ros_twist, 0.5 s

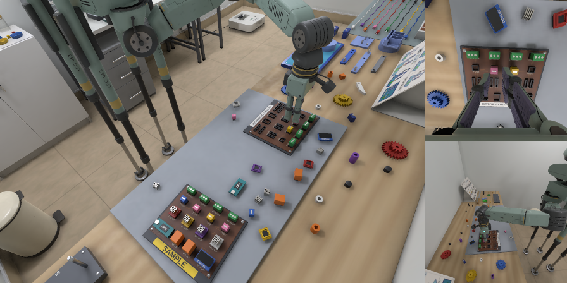R 764 112 65, 0 0 -100, -2 -100 0, 24. Base. Camera 931 -441 570, -47 47 -75, 78 61 -10

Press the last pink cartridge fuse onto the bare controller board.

twist: {linear: {x: -0.179, y: -0.079, z: 0.021}, angular: {x: 0.01, y: 0.01, z: 0.59}}
gripper: {position: 0.027}
cmd_vel: {linear: {x: 0.000, y: 0.000}, angular: {z: 0.000}}
